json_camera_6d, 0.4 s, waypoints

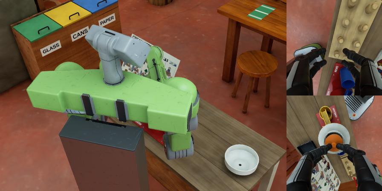R 66 -6 1745, 7 73 68, -93 30 -22, 9, tips 18 -12 146, 18 12 146, -18 46 148, -18 -45 148. L -163 33 1927, 7 74 67, 58 -58 57, 42, tips 18 29 147, 18 -29 147, -18 -29 146, -18 29 147. Base. Camera 2174, -7 -73 -68
{"right": {"position": [0.066, -0.006, 1.745], "rotation": [0.365, 0.611, -0.702, -0.928, 0.299, -0.221], "gripper": 0.009, "thumb": [0.018, -0.012, 0.146], "index": [0.018, 0.012, 0.146], "middle": [-0.018, 0.046, 0.148], "ring": [-0.018, -0.045, 0.148]}, "left": {"position": [-0.163, 0.033, 1.927], "rotation": [-0.813, -0.347, 0.469, 0.578, -0.582, 0.572], "gripper": 0.042, "thumb": [0.018, 0.029, 0.147], "index": [0.018, -0.029, 0.147], "middle": [-0.018, -0.029, 0.146], "ring": [-0.018, 0.029, 0.147]}, "base": [0.000, 0.000, 0.000]}

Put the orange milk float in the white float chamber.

{"right": {"position": [0.068, 0.008, 1.759], "rotation": [0.365, 0.612, -0.702, -0.928, 0.299, -0.222], "gripper": 0.000, "thumb": [0.018, -0.003, 0.142], "index": [0.018, 0.000, 0.141], "middle": [-0.018, 0.047, 0.148], "ring": [-0.018, -0.046, 0.147]}, "left": {"position": [-0.163, 0.033, 1.927], "rotation": [-0.813, -0.347, 0.468, 0.578, -0.582, 0.572], "gripper": 0.042, "thumb": [0.018, 0.029, 0.147], "index": [0.018, -0.030, 0.147], "middle": [-0.018, -0.029, 0.147], "ring": [-0.018, 0.029, 0.147]}, "base": [0.000, 0.000, 0.000]}
